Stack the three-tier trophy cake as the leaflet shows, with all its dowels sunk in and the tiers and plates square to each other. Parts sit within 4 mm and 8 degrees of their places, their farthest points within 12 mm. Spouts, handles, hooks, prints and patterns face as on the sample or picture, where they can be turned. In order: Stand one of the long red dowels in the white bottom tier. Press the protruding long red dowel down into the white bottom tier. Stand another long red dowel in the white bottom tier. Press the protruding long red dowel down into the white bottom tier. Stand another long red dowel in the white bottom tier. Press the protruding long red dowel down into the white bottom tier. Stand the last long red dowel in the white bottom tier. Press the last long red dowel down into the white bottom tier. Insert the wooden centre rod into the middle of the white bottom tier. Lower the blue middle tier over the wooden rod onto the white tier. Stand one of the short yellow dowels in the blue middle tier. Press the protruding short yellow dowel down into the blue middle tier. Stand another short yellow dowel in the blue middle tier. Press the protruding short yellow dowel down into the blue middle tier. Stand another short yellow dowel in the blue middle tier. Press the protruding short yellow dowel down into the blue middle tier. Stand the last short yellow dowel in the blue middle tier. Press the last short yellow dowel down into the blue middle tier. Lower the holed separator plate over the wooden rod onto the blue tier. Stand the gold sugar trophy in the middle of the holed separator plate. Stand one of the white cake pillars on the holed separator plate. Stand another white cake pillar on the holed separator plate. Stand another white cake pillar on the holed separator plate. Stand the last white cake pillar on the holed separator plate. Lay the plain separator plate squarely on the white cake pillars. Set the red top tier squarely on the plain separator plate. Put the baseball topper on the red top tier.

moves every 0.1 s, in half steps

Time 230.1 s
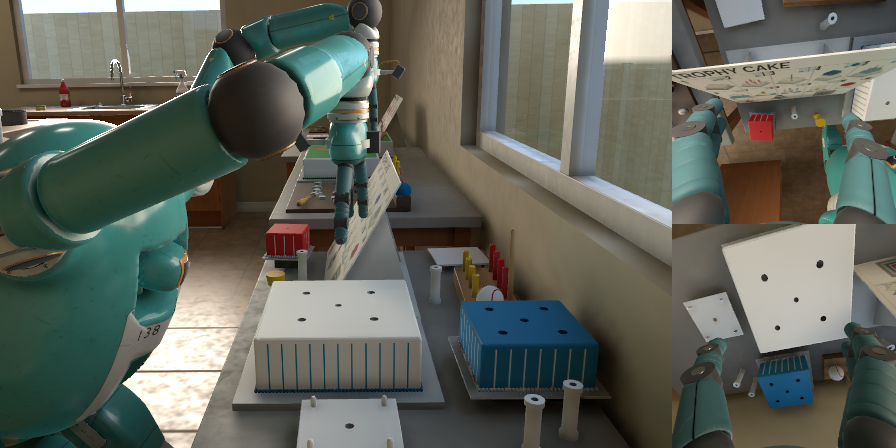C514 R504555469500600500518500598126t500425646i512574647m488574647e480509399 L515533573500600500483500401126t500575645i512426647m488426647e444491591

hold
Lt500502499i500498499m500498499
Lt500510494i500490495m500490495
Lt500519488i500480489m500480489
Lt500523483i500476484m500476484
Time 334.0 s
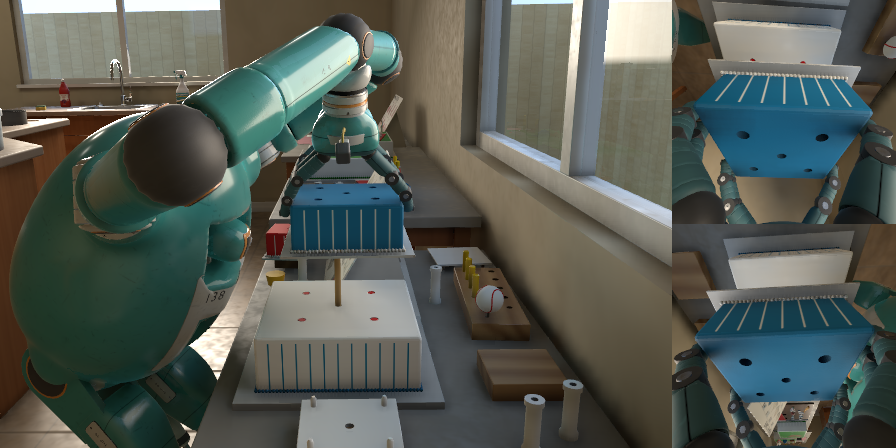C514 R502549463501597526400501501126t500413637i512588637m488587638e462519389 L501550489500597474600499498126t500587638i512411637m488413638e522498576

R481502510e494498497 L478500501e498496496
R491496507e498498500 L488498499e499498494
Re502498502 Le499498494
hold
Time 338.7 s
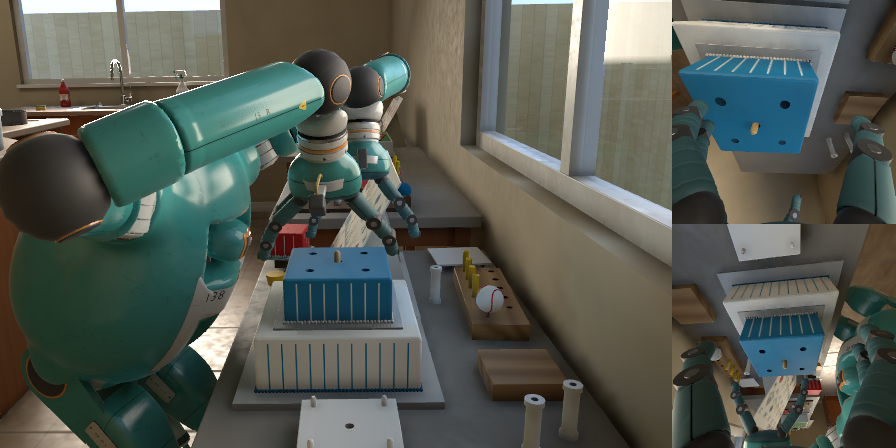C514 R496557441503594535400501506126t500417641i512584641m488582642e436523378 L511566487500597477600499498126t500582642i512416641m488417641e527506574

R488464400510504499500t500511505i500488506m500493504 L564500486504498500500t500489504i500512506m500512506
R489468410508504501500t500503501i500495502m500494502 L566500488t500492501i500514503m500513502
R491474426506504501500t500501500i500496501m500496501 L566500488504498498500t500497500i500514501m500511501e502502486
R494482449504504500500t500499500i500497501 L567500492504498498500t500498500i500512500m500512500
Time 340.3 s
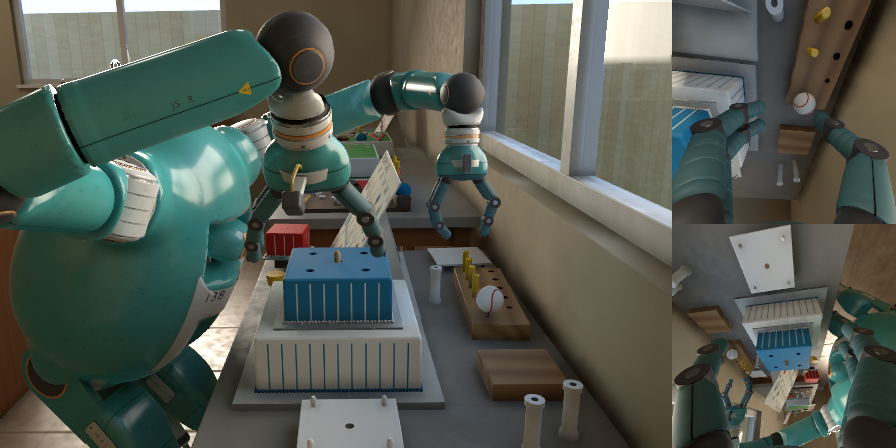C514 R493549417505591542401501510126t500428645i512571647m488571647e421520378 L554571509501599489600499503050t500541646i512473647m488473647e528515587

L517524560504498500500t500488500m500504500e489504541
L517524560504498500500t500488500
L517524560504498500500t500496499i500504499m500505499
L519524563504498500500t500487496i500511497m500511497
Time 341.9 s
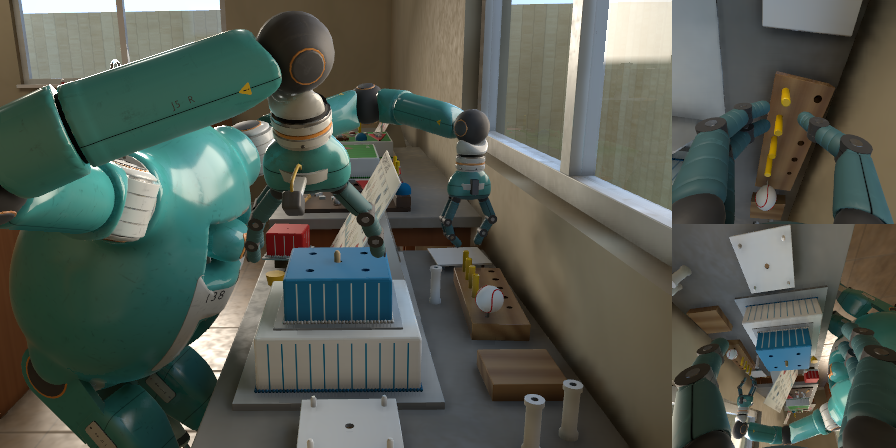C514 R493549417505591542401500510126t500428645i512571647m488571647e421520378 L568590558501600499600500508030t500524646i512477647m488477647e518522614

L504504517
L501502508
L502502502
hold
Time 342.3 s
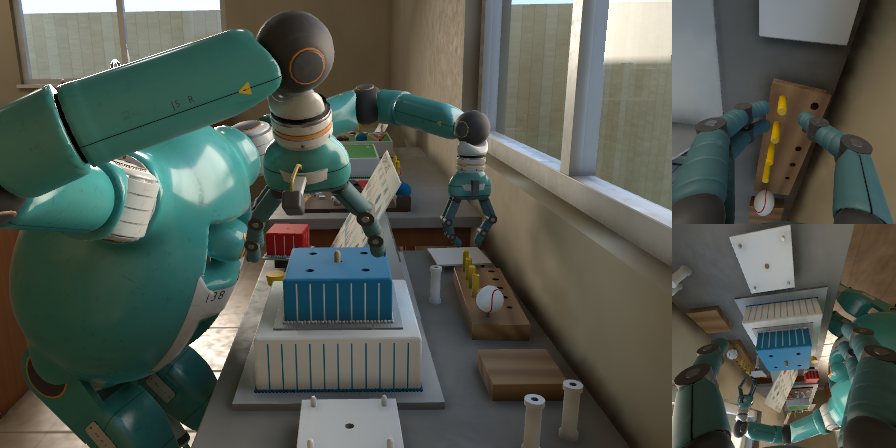C514 R493548417505591542401500510126t500428645i512571647m488571647e421520378 L569591560500600499600500508030t500524646i512477647m488477647e517523615

L500500500
L500502500t500495500i500505500m500505500
L500510498i500506500m500506500
L502520496502500500500t500494500
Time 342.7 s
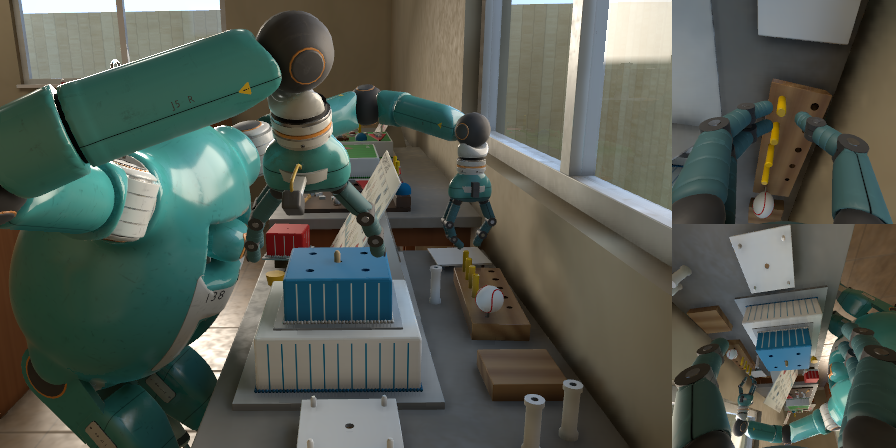C514 R493548417505591542401500510126t500428645i512571647m488571647e421520378 L569592560500600500600500508022t500520646i512481647m488481647e517523615

L502528496t500494500i500506500m500506500
L502530498t500494500i500506500m500506500
L502526500t500494500i500506500m500506500
L500520500t500494500i500506500m500506500
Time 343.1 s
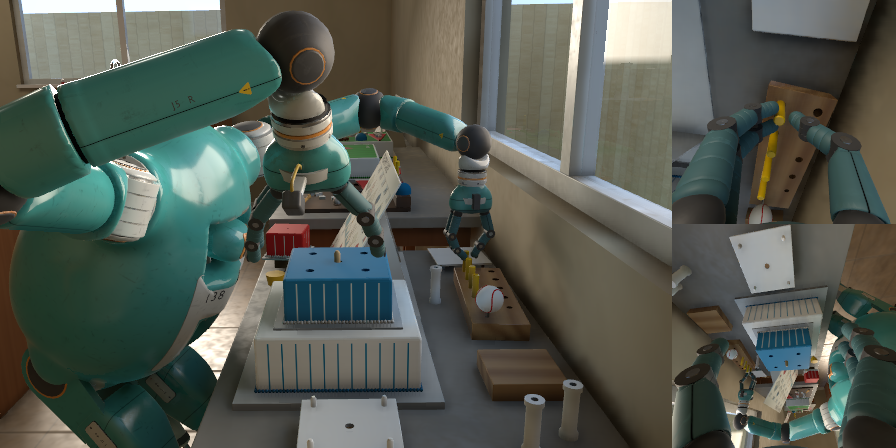C514 R493548417505591542401500510126t500428645i512571647m488571647e421520378 L570598560500600500600500508009t500513646i512487647m488487647e519525614

L500512500t500494500i500506500m500506500
Lt500494500i500506500m500506500
Lt500499499i500502499m500502499
Lt500496498i500504498m500503498
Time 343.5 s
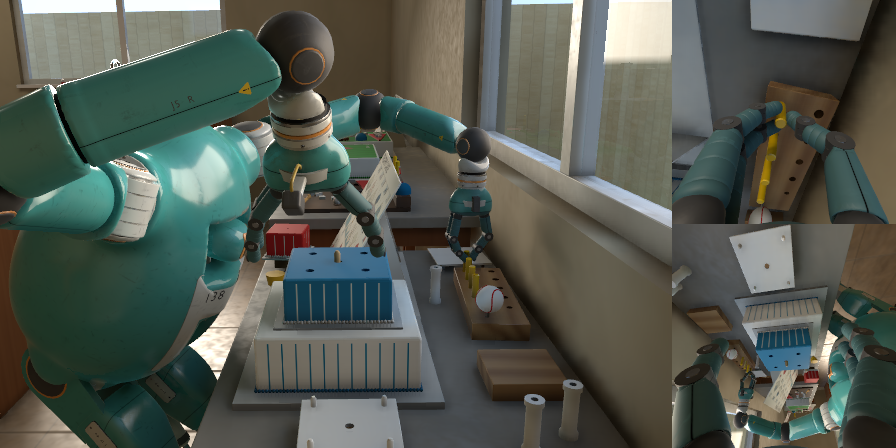C514 R493548417505591542401500510126t500428645i512571647m488571647e421520378 L570599560500600500600500508003t500510646i512490647m488491647e519526614

Lt500493496i500506497m500505497
L500500500t500491496i500507497m500506497
Lm500506497
L500496500
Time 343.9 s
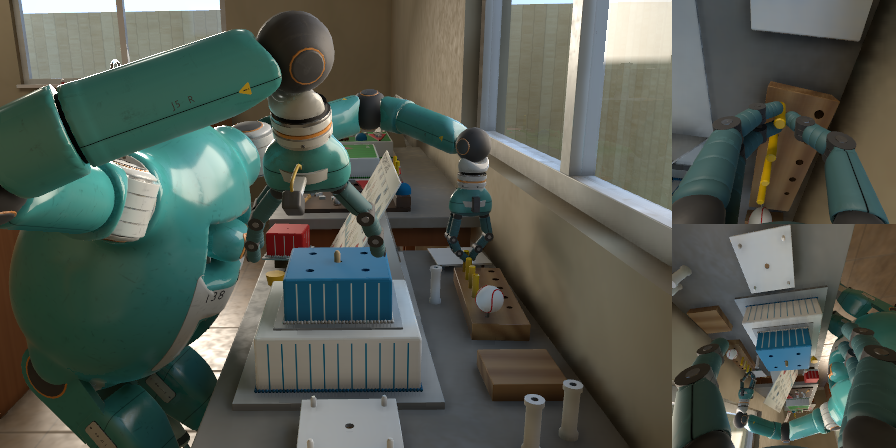C514 R493549417505591542401500510126t500428645i512571647m488571647e421520378 L569599560500600500600500508000t500509645i512491647m488492646e519526614

L500486500m500506498
L500472500
L500456498
L498444496
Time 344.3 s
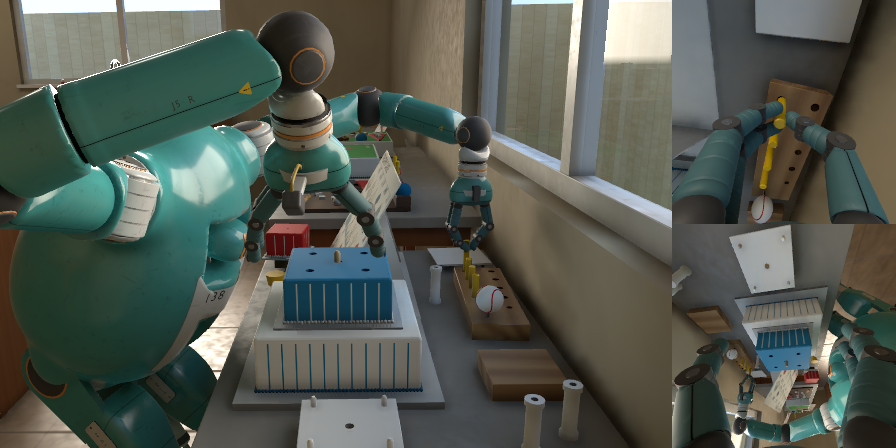C514 R493548417505591542401500510126t500428645i512571647m488571647e421520378 L570592559500600500600500508000t500509645i512491647m488492646e518524614

L490432483
L482422466e497466488
L471426444
L461438427
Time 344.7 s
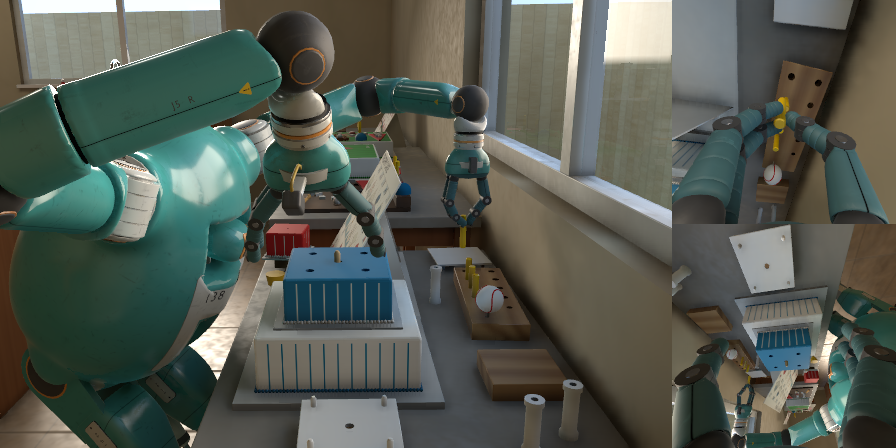C514 R493549417505591542401500510126t500428645i512571647m488571647e421521378 L564576550501600500600499508000t500509645i512491647m488492646e518518612

L457446420
L457446420
L456448418
L456448418
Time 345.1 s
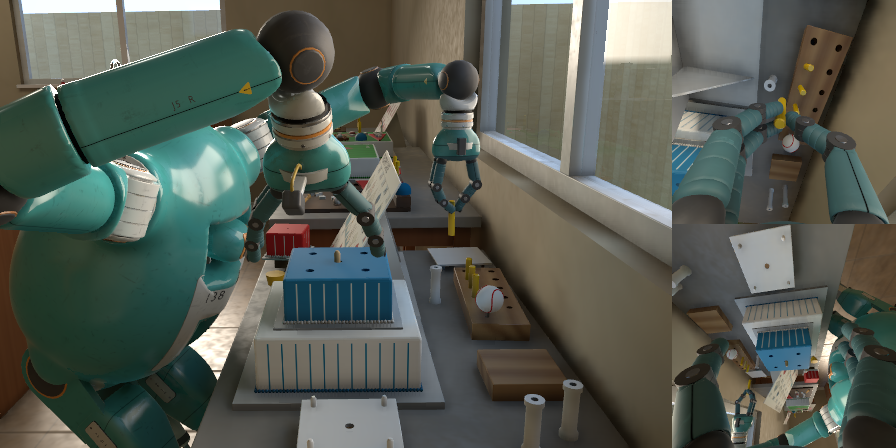C514 R493548417505591542401500510126t500428645i512571647m488571647e421521378 L555564533501600501600499508000t500509645i512491647m488492646e522513602

L458448418e511466443
L457446420
L457446420
L458448418
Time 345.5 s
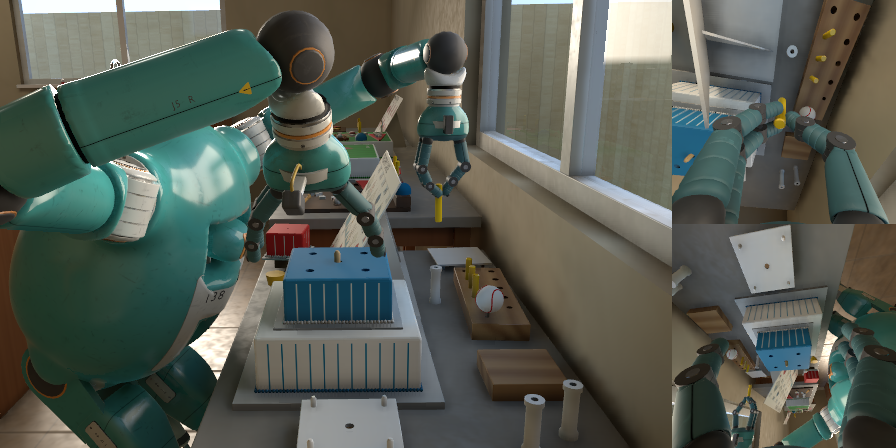C514 R493549417505591542401500510126t500428645i512571647m488571647e421520378 L545553515501600501600499508000t500509645i512491647m488492646e524506589

L458448418
L456448418
L451452420
L450458417e485468426
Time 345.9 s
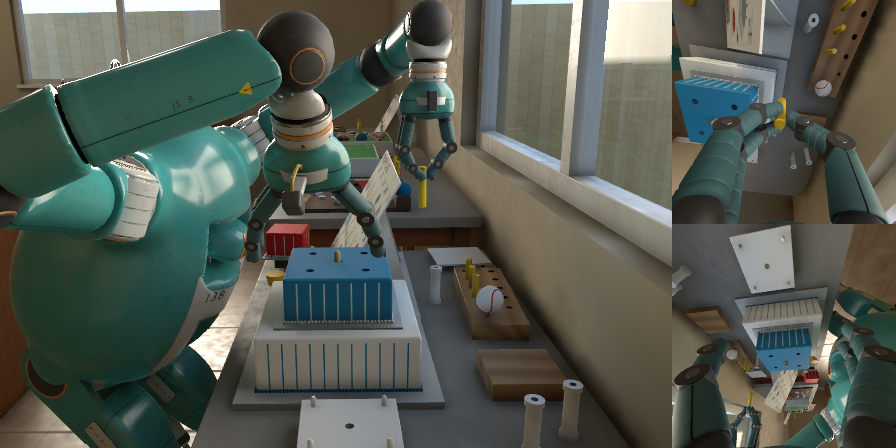C514 R493549417505591542401500510126t500428645i512571647m488571647e421520378 L535542497501600501600499508000t500509645i512491647m488492646e524499572

L446470417498500500500e481470425
L439482418
L433496421
L426508427
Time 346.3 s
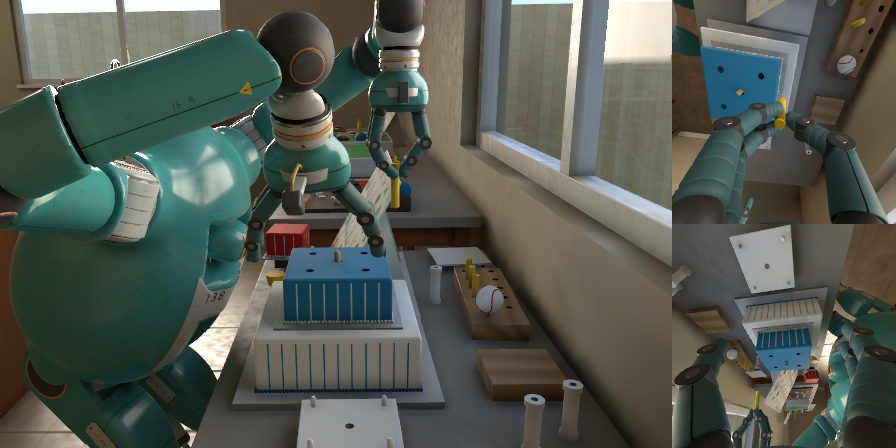C514 R493548417505591542401500510126t500428645i512571647m488571647e421521378 L520539479501600500600499508000t500509645i512491647m488492646e519494556

L421524438
L417536450
L416546460
L417552468
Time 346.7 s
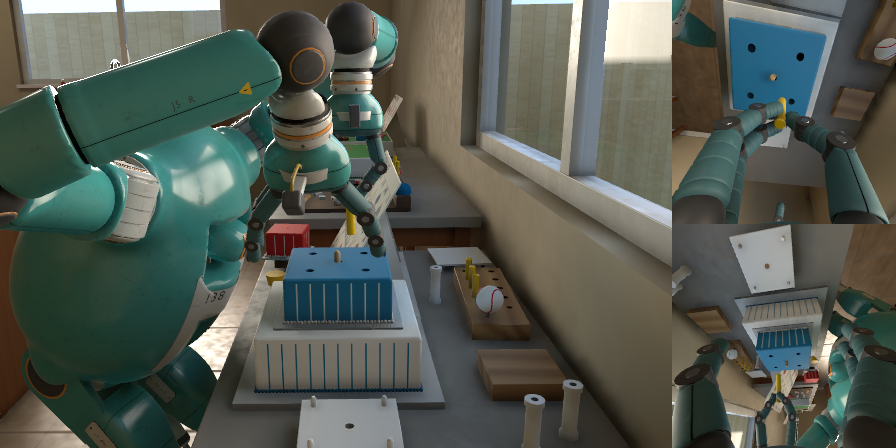C514 R493548417505591542401500510126t500428645i512571647m488571647e421521378 L502548469501600500600499508000t500509645i512491647m488492646e516494544

L426548475
L440538479
L458526485
L475518491
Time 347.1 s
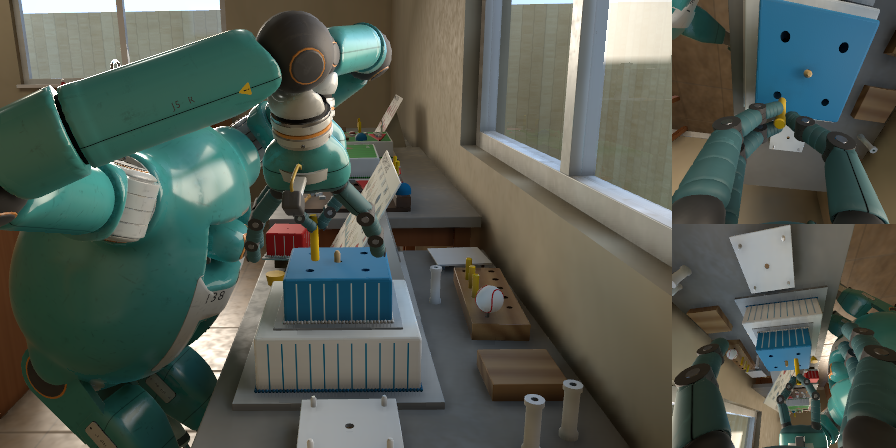C514 R493549417505591542401500510126t500428645i512571647m488571647e421521378 L490555465501600500600499508000t500509645i512491647m488492646e514495538

L488508497
hold
L500500500
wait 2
L500504502
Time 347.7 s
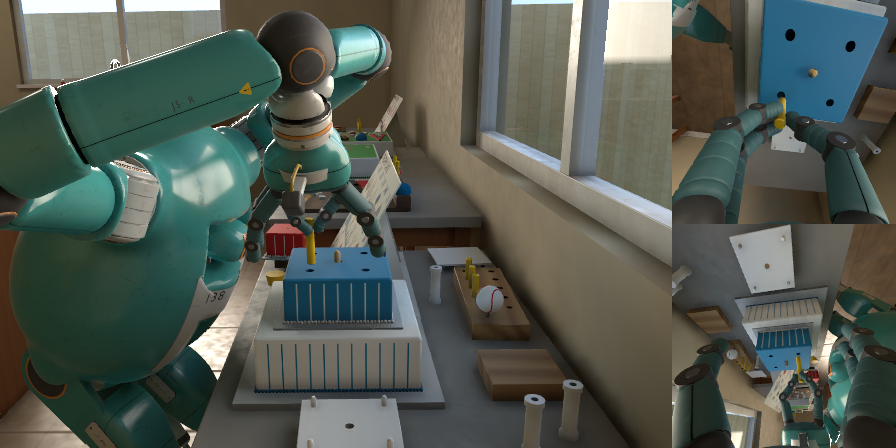C514 R493549417505591542401500510126t500428645i512571647m488571647e421521378 L489556465500600499600500508000t500509645i512491647m488492646e513495537

L500508504502500502500
L500510504
L500508502502500502500
L500508502502500502500
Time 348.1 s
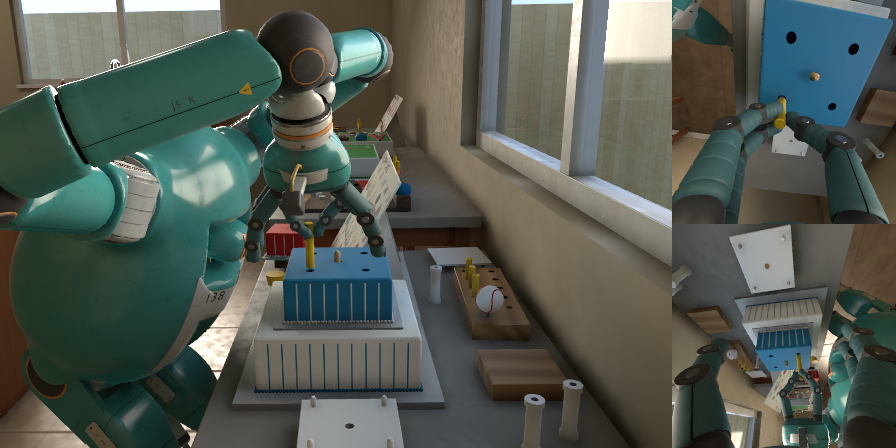C514 R493549417505591542401500510126t500428645i512571647m488571647e421521378 L489558466499600501600501508000t500509645i512491647m488492646e514496537

L500508502
L500510500
L500512500
L500514500
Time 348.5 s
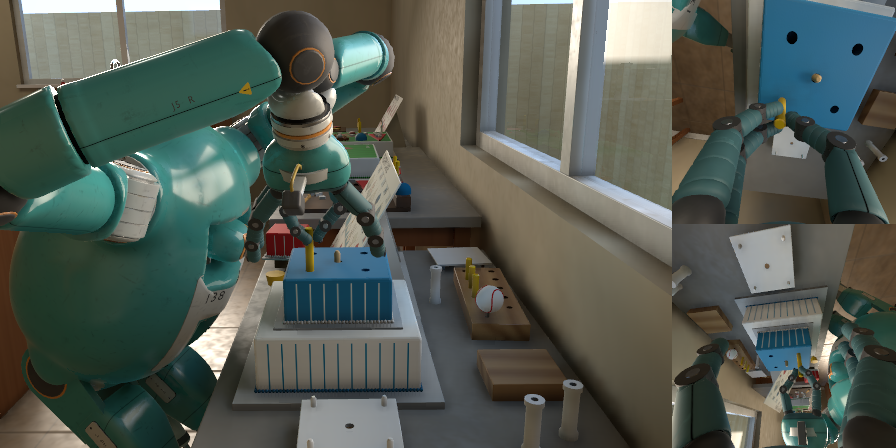C514 R493548417505591542401500510126t500428645i512571647m488571647e421521378 L489560466498600501600501508000t500509645i512491646m488492646e515497537

L502518500
L500522500
L500526500
L500526500
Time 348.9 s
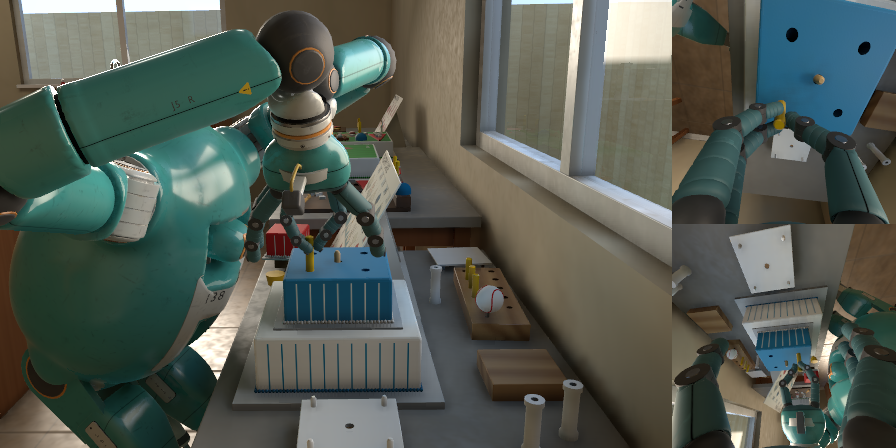C514 R493548417505591542401500510126t500428645i512571647m488571647e421521378 L489564466498600501600502508000t500508645i512491646m488492646e516498536

L500524500
L500516500
hold
hold
L500508500
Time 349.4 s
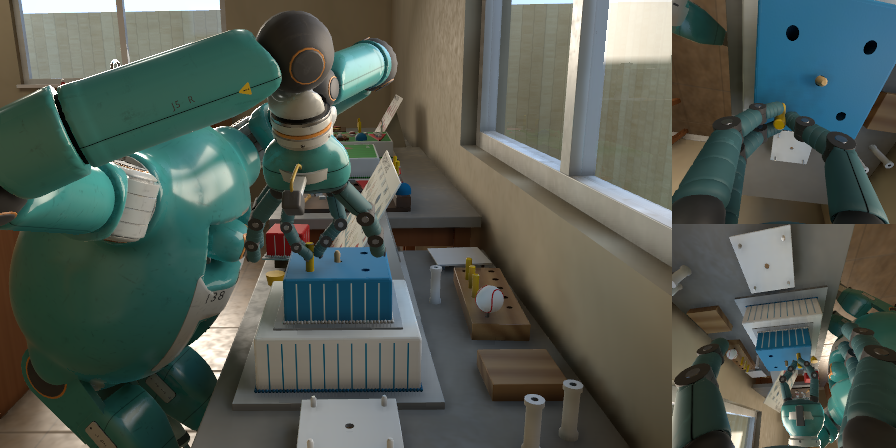C514 R493548417505591542401500510126t500428645i512571647m488571647e421521378 L489566466498600501600501508000t500508645i512491646m488492646e516500536

L500510500t500498499i500501499m500501499
L500510500t500508500i500492500m500492500
Lt500515501i500486501m500486501
L500492500t500516501i500485501m500485501
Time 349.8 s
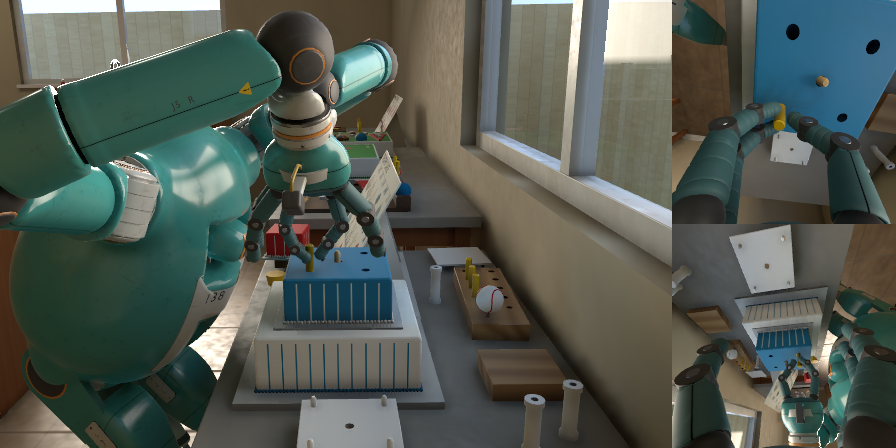C514 R493549417505591542401500510126t500428645i512571647m488571647e421521378 L489567466498600501600502508011t500515645i512486646m488487646e516500536

L500472500t500510501m500488501
L494454499500500502500t500504500i500496500m500495500
L488450499500500504500
L474464499497500512500
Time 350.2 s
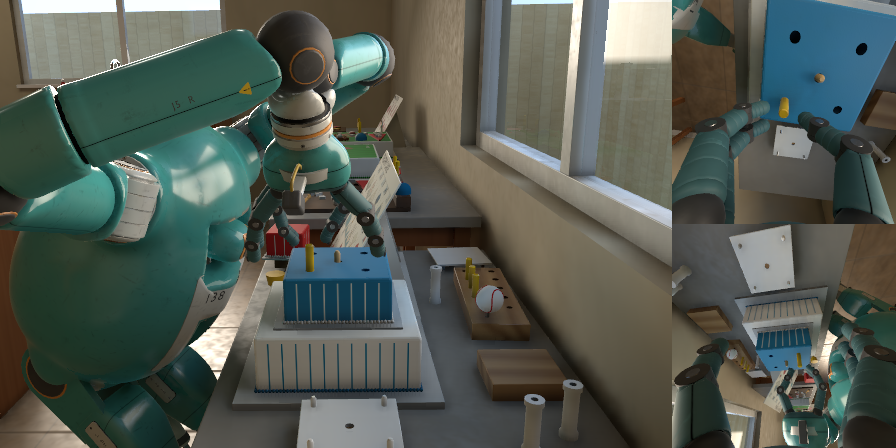C514 R493548417505591542401500510126t500428645i512571647m488571647e421521378 L488559465497600501600503508031t500524646i512476647m488476647e515497536

L466486498496500518500
R500500500 L474504497499500512500
L488516499
L496520500500500502500
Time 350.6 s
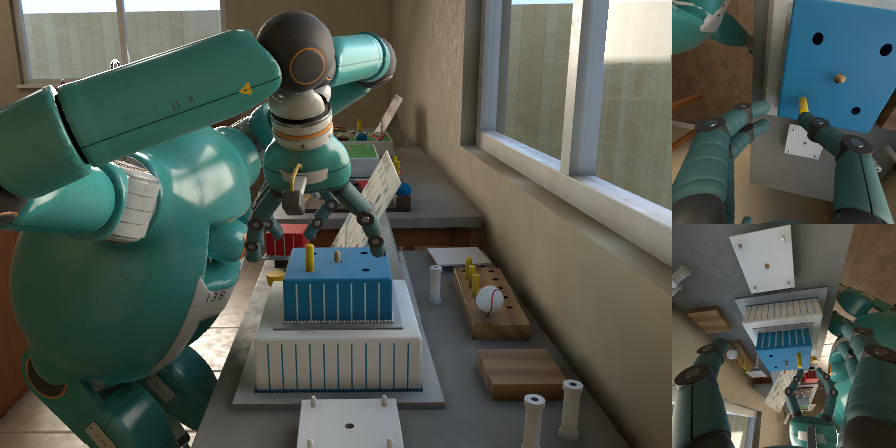C514 R493548417505591542401500510126t500428645i512571647m488571647e421521378 L482559465489599499599511508031t500524646i512476647m488476647e516498536

L500520502
L500522502
L500528500e502504498
L500536500
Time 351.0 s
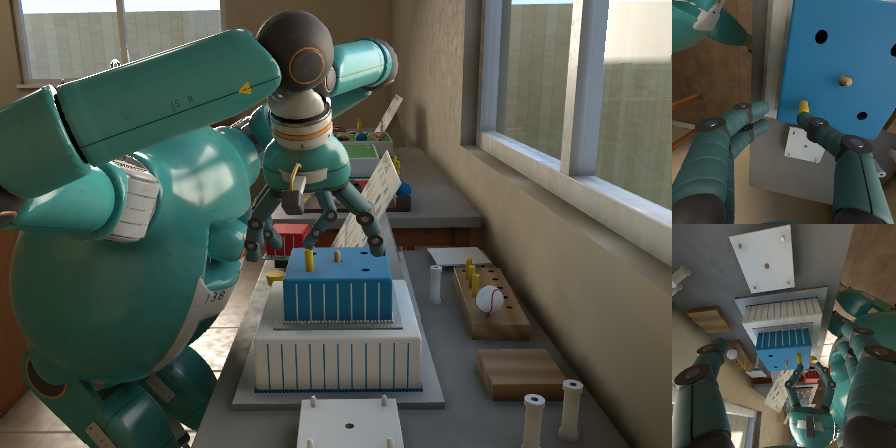C514 R493548417505591542401500510126t500428645i512571647m488571647e421521378 L482563465488599499599512508029t500523645i512476647m488476647e516500536

L500538500t500502501
L500536500
L500532500
L500526500t500503501
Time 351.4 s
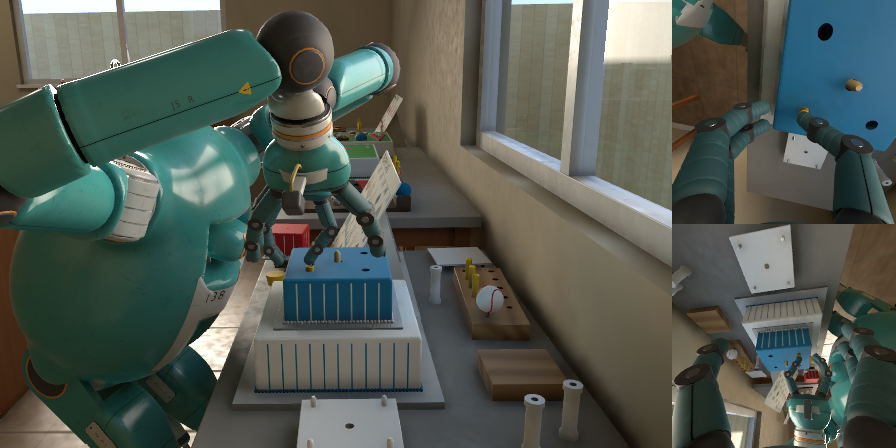C514 R493548417505591542401500510126t500428645i512571647m488571647e421520378 L482569465489599499599512508030t500523645i512476647m488476647e517502535

L500522500
L500516500
Lt500503502
Lt500504502
hold
L498510500t500505502
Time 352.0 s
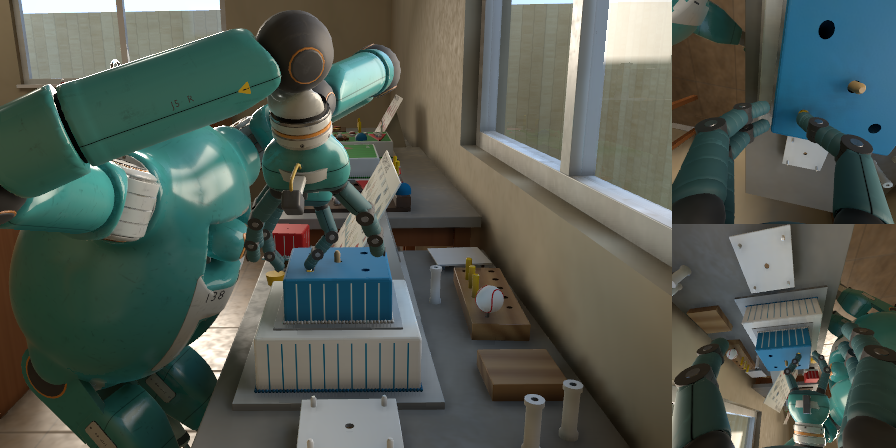C514 R493548417505591542401500510126t500428645i512571647m488571647e421520378 L482570465489599499599511508029t500523645i512476647m488476647e518502535

L498498500
L500480500t500505502
L508454503
L517436508t500499500
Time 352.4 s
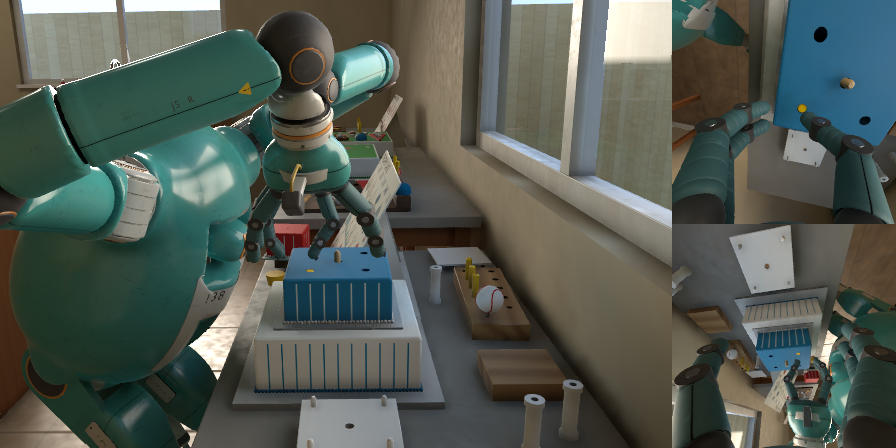C514 R493548417505591542401500510126t500428645i512571647m488571647e421521378 L483563466488599499599512508034t500527647i512476647m488476647e517501536

L548444520500500498500t500497499
L579464532
L598484540500500498500
L604496543
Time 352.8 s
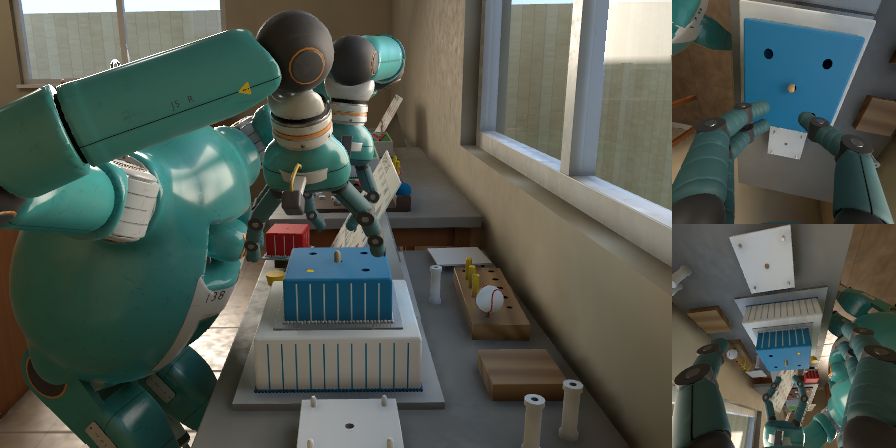C514 R493548417505591542401501510126t500428645i512571647m488571647e421520378 L501556472490599499599510508031t500525646i512476647m488476647e520500546

L601500547500500496500
L596500552
L593500560500500496500
L591502563500500496500
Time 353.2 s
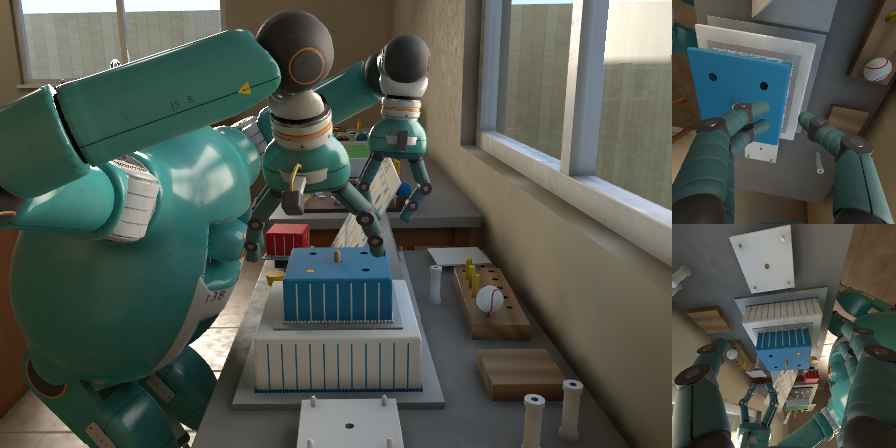C514 R493548417505591542401501510126t500428645i512571647m488571647e421520378 L522556484492600499599508508031t500525646i512476647m488476647e525503559

L586502569
L582500574500500496500e504506563
L579504578
L575510580500500496500
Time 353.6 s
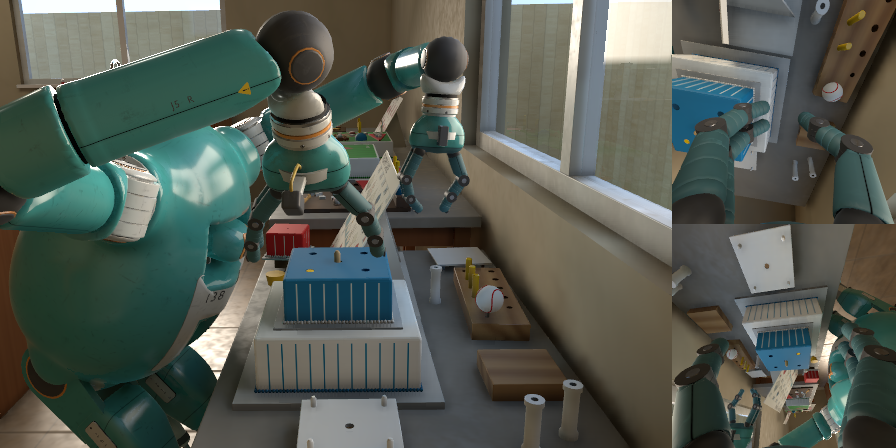C514 R493548417505591542401501510126t500428645i512571647m488571647e421521378 L541557501494600499599506508031t500525646i512476647m488476647e527506573

L571520581502500496500
L567530583502500496500
L558542584500500496500
L552552583500500496500
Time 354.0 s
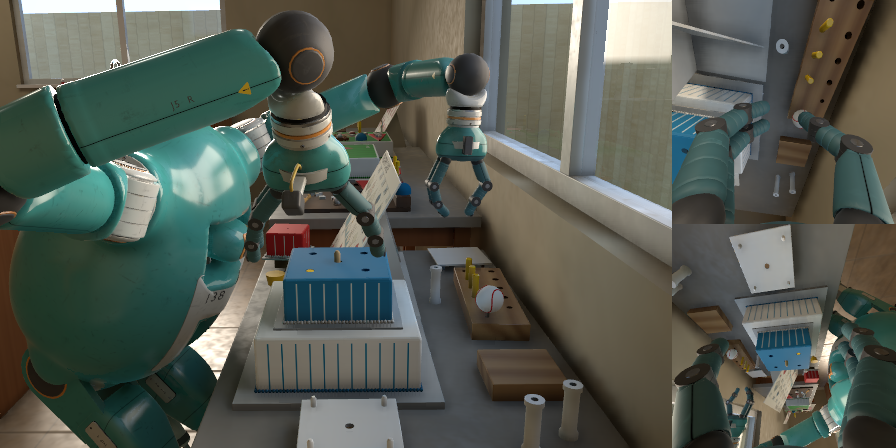C514 R493548417505591542401501510126t500428645i512571647m488571647e421521378 L555565519497600499600503508031t500525646i512476647m488476647e527511587

L545562580500500496500e491524559
L539568577
L533572577500500496500
L531572576
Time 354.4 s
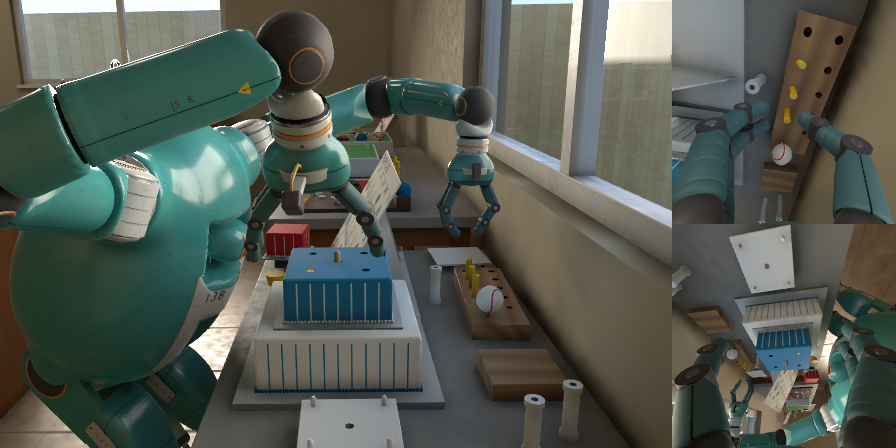C514 R493548417505591542401501510126t500428645i512571647m488571647e421520378 L563580536499600500600501508031t500525646i512476647m488476647e525518599

L528564568500498496500
L524554555
L517538538
L511524526
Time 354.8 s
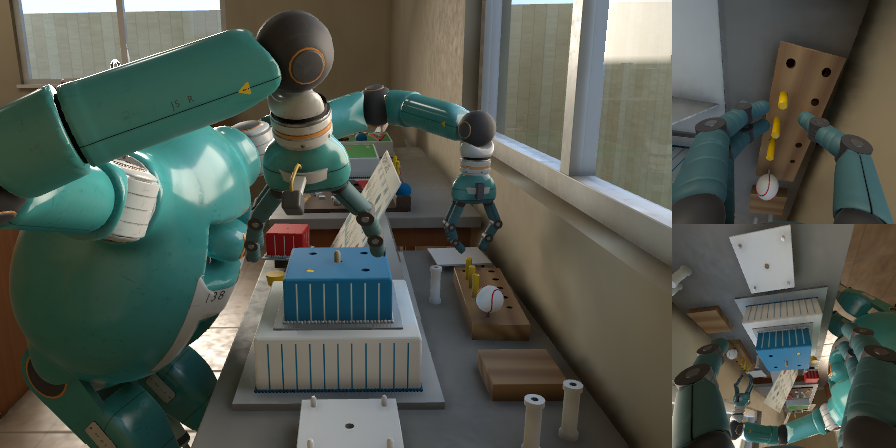C514 R493548417505591542401500510126t500428645i512571647m488571647e421521378 L568590547500600500600500508031t500525646i512476647m488476647e523523607

L505512513
hold
hold
L500510498t500495500i500505500m500505500
L500520496t500494500i500506500
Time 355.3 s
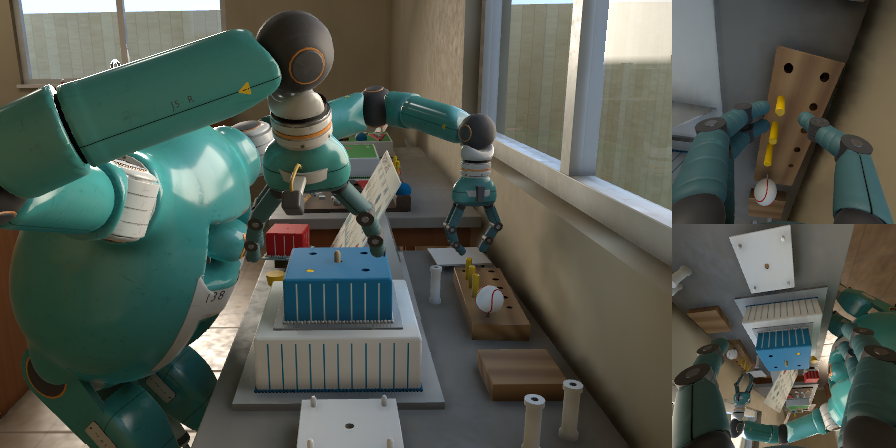C514 R493548417505591542401500510126t500428645i512571647m488571647e421520378 L568592548500600500600500508029t500524646i512477647m488477647e523524608

L500528496t500494500i500506500m500505500
L500528498t500494500i500506500m500505500
L500526498500500498500t500494500i500506500m500505500
L500520500t500494500i500506500m500505500
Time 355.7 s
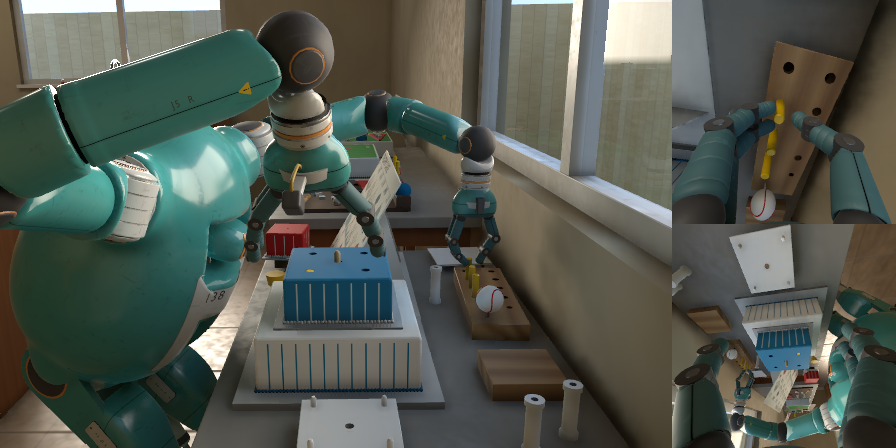C514 R493548417505591542401500510126t500428645i512571647m488571647e421521378 L569598547501600500600499508015t500516646i512484647m488483647e523526607

L500510500t500494500i500506500m500505500
Lt500494500i500506500m500505500
Lt500494500i500506500m500506500
L500500500t500497500i500506500m500506500
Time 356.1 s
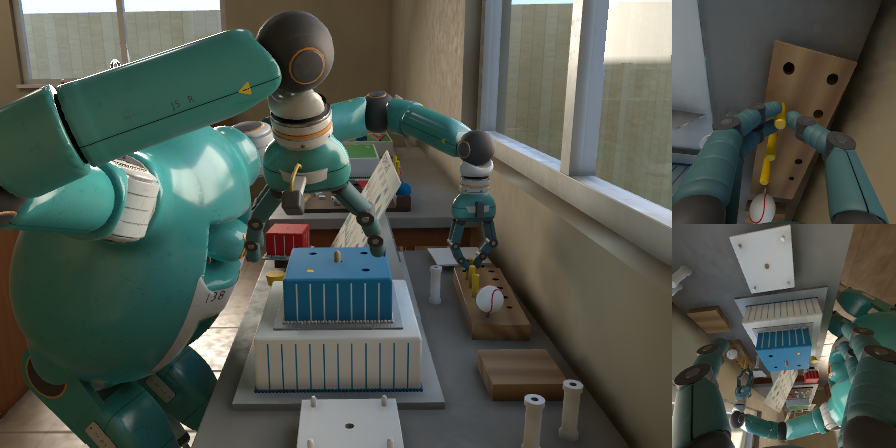C514 R493548417505591542401500510126t500428645i512571647m488571647e421521378 L569599547501600500600499508003t500510646i512490647m488488647e523526607

Lt500497499i500502499m500502499
Lt500494496i500504497m500504497
Lt500490495i500505496m500506496
L500498500m500507496
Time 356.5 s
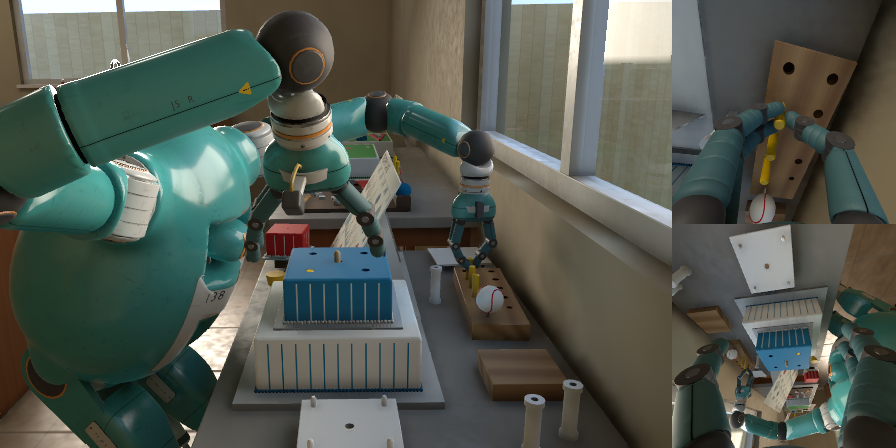C514 R493548417505591542401500510126t500428645i512571647m488571647e421521378 L569599547501600500600499508000t500508645i512493646m488489647e523526607

L500484500i500504498m500508497
L500468500t500494498i500502500e496482500
L500454498t500496498i500501500m500507498e496478498
L497444496e496480498
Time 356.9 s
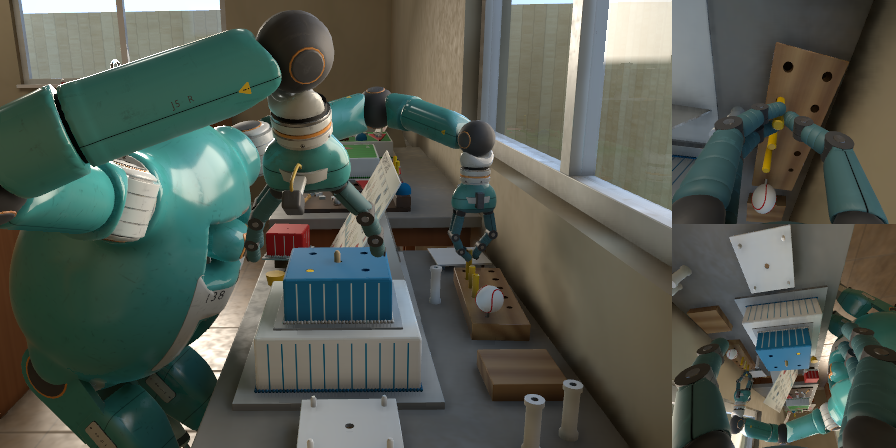C514 R493548417505591542401500510126t500428645i512571647m488571647e421520378 L569593547501600500600499508000t500507645i512494646m488488647e523523607

L491432479e499474488
L483422458
L474428432
L468444416500502502500
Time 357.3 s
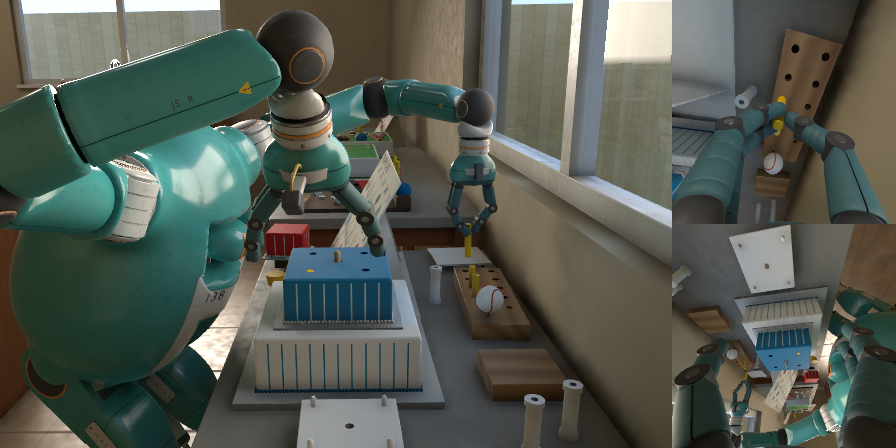C514 R493548417505591542401500510126t500428645i512571647m488571647e421521378 L565577538501600500600499509000t500508645i512494646m488488647e523518602

L465450407
L465450409
L465450409i500500501e510468431
L465452409
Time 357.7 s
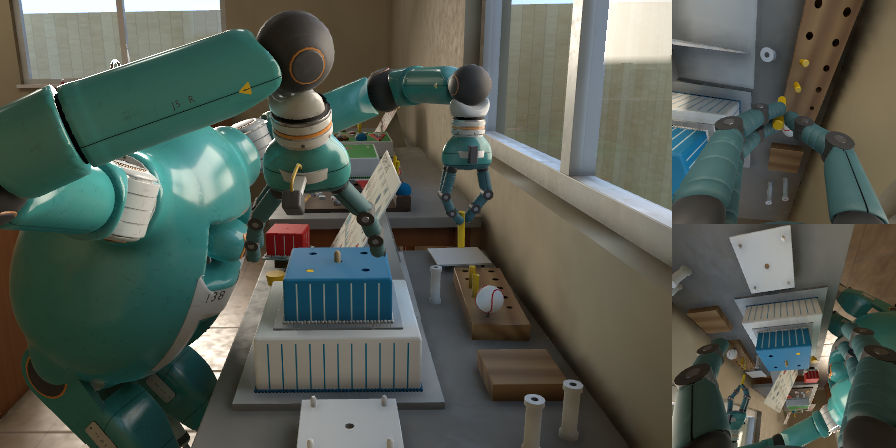C514 R493548417505591542401500510126t500428645i512571647m488571647e421521378 L557566518501600500600500508000t500508645i512494646m488488647e527512588

L465452409
L465452409
L465452407
L461456409
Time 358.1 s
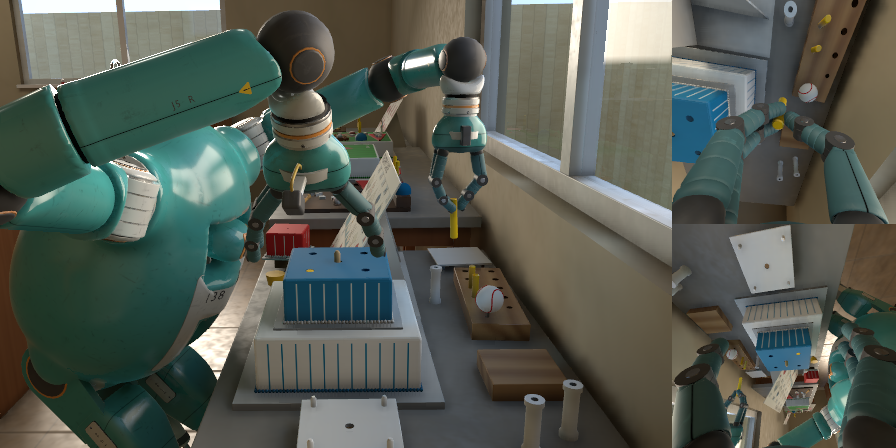C514 R493548417505591542401500510126t500428645i512571647m488571647e421520378 L549556498500600500600500508000t500508645i512494646m488488647e527507570

L455466408
L447480409
L438494414
L427502423e479488437
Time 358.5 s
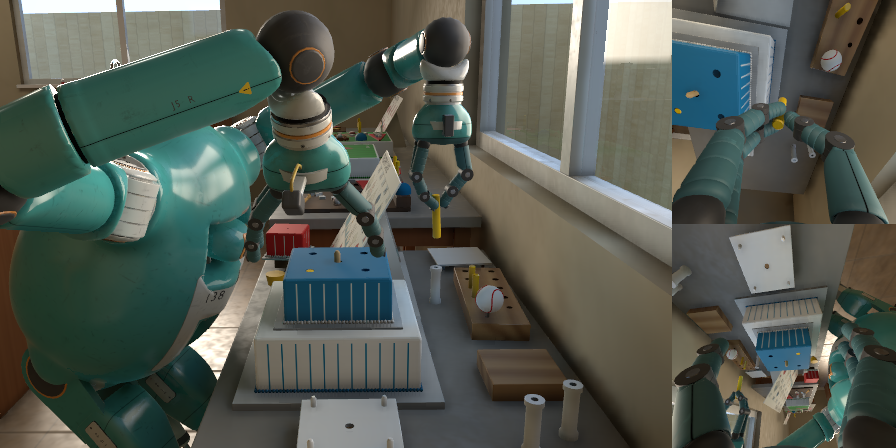C514 R493548417505591542401500510126t500428645i512571647m488571647e421520378 L537551479500600500600500508000t500508645i512494646m488488647e524503552

L415512437e479486453
L409516453
L416516466
L426514475m500508497
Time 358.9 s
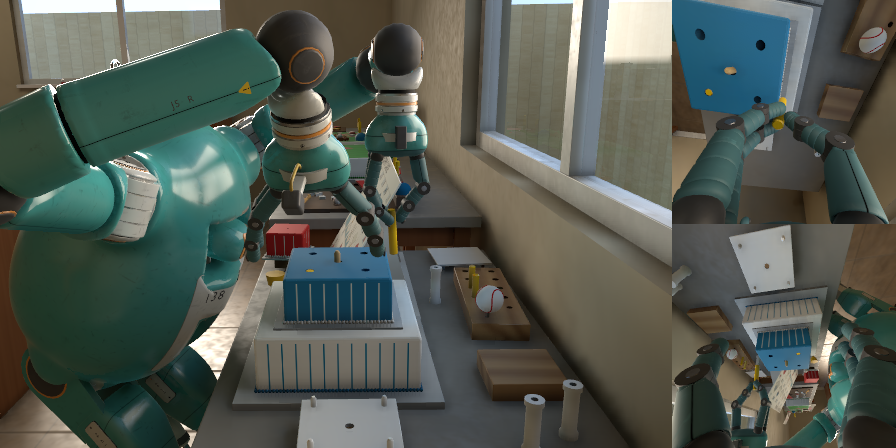C514 R493548417505591542401500510126t500428645i512571647m488571647e421520378 L518554467501600500600499508000t500508645i512494646m488488647e520501543

L448512484
L467508490
L484502496
L496500500
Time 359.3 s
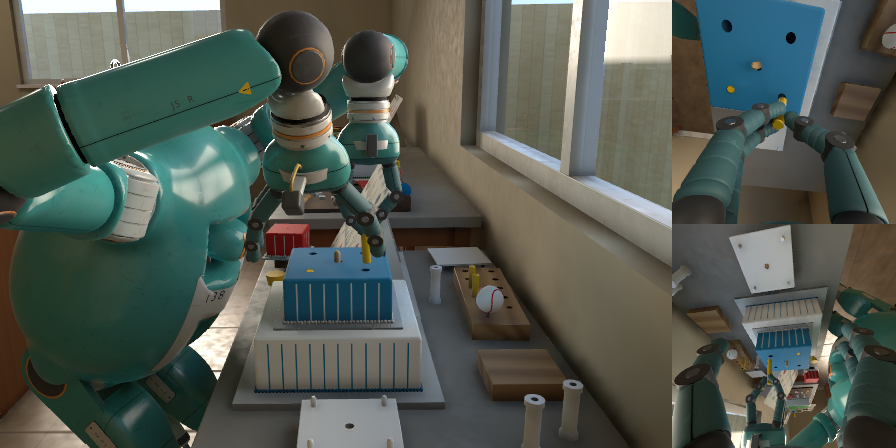C514 R493548417505591542401500510126t500428645i512571647m488571647e421520378 L510556465501600500600499508000t500508645i512494646m488489647e519500540

hold
hold
L502504500500500504500
L504508502497500506500
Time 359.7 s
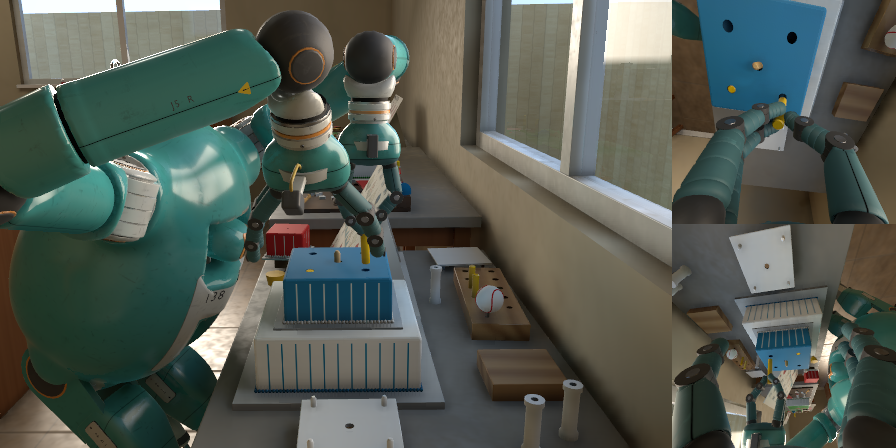C514 R493548417505591542401500510126t500428645i512571647m488571647e421520378 L510556465499600499600501508000t500508645i512494646m488489647e519501540

L503510504497500506500
L503510504499500506500
L502508500500500504500
L500508500
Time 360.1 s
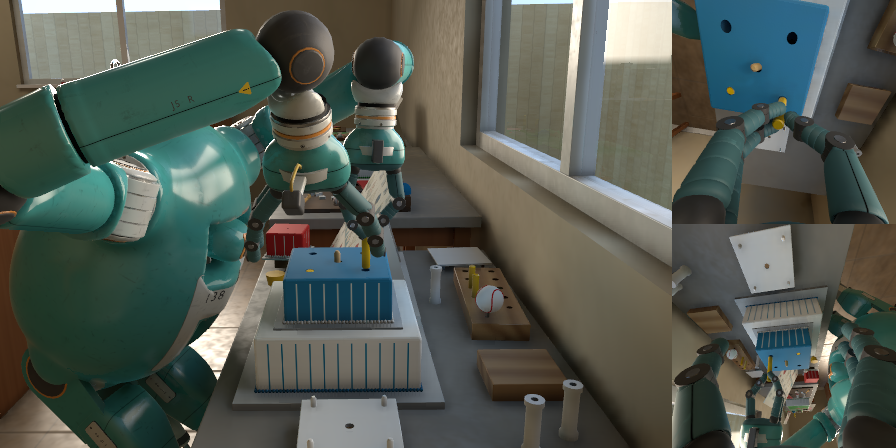C514 R493548417505591542401500510126t500428645i512571647m488571647e421520378 L510558466495600498600505508000t500508645i512494646m488489647e521503542

L500510500
L500512500
L500514500
L500518500
